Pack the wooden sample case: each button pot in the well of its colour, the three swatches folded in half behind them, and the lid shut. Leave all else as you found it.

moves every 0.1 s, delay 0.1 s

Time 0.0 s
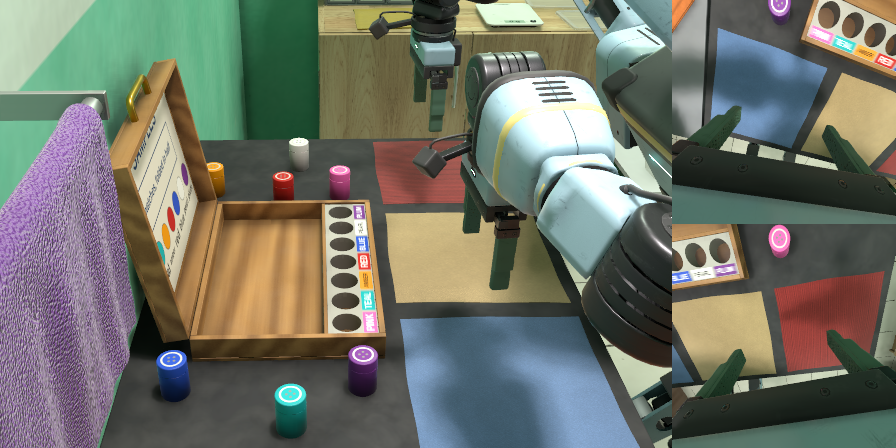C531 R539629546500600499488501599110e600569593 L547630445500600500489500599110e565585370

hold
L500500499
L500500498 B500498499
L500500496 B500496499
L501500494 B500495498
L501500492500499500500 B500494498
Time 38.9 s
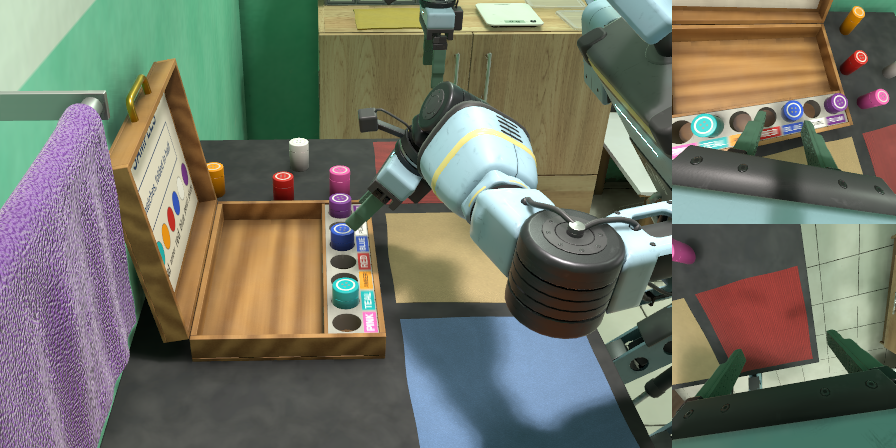C531 R546629592500600499497501600110e611568633 L510642490446581524534496594048e556605402

L512496477503486495500
L512497477503485495497
L513497475503483495500
L513497474503483494500
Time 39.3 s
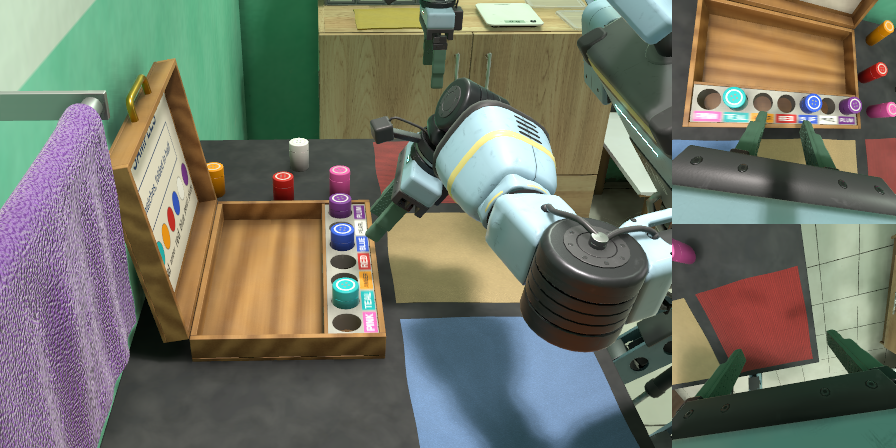C531 R546629592500600499497501600110e611568633 L516640480448584516513489599045e559604396

L513498474504483494500
L513499473504482494500
L514500473503482494500
L514499474503483494500
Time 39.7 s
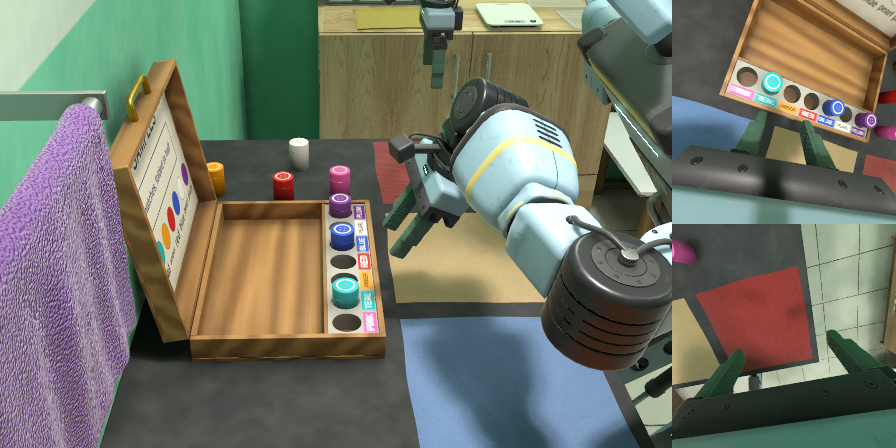C531 R546629592500600499497501600110e611568633 L522640468452587508485483597045e563604389

L514499474503483494500
L514500474503483494500
L513500476503484494500
L513501477503485494497e512498486
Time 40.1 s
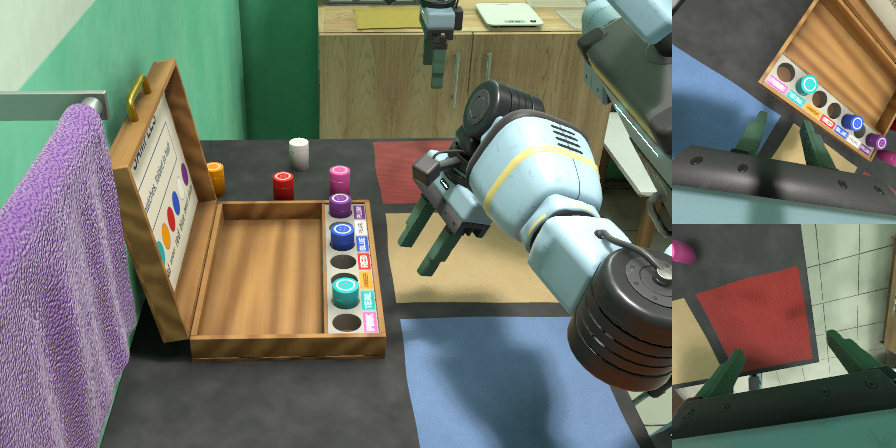C531 R546629592500600499497501600110e611568633 L528639457459591501459481589045e568604383

L513501478503486495500e513497486
L513500478503486495500
L512500479503486495500
L512501480502487495500
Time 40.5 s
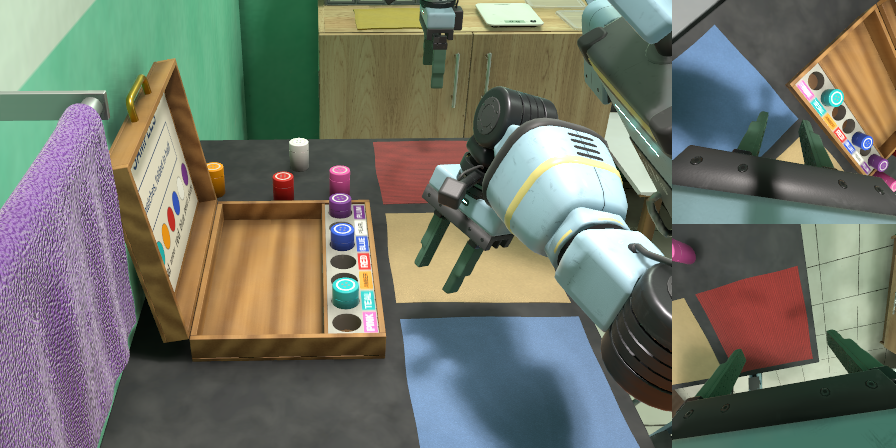C531 R546629592500600499497501600110e611568633 L533639447467594497439481577042e573604377

L513501480502487496500
L513500479503487496497
L513500479503487495500
L512501479503486495500
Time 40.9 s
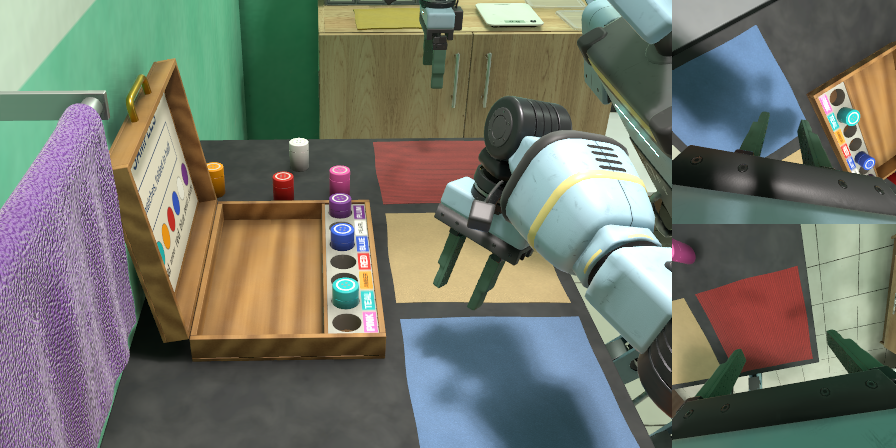C531 R546629592500600499497501600110e611568633 L540640437475597495422483561039e582604369

L512501480502486495500
L513501480502487495500
L513501480503487495500
L513500480503487496497
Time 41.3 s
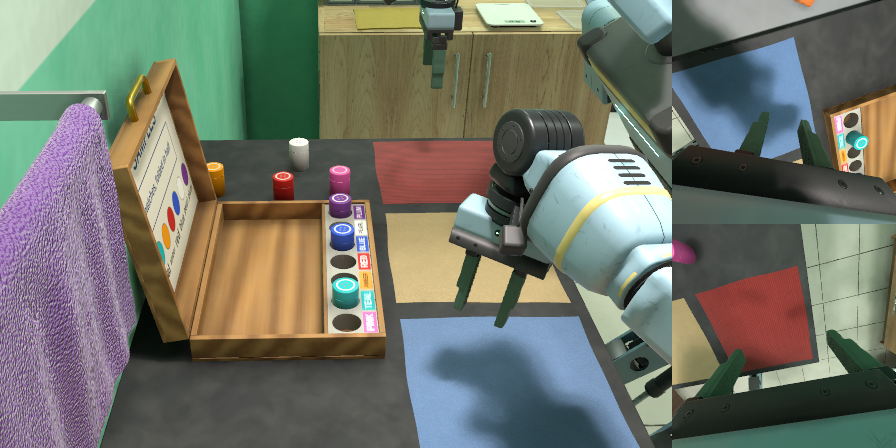C531 R546629592500600499497501600110e611568633 L544640429482598494412486545039e587605365

L513500480503487496500
L513501480503486495500
L512501480502486495500
L512501480502487495497
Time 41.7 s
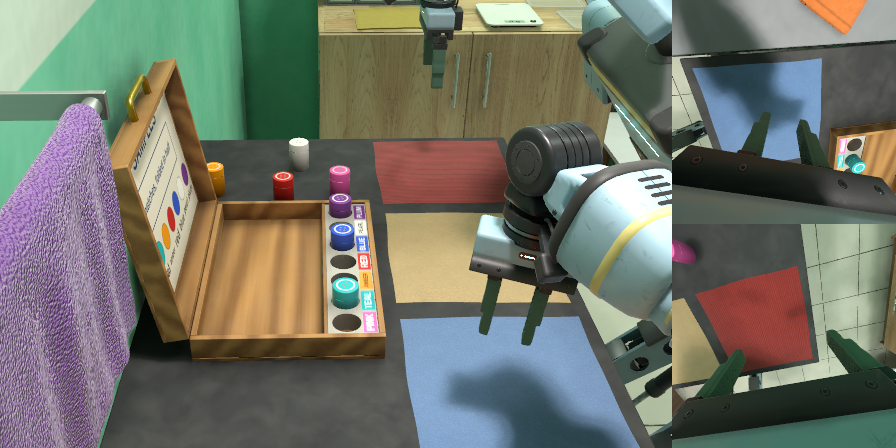C531 R546629592500600499497501600110e611568633 L550640421490599496404491525036e596605360

L513501480503487495500
L513501481503487496500
L511501484502489496500
L508501487502491497500
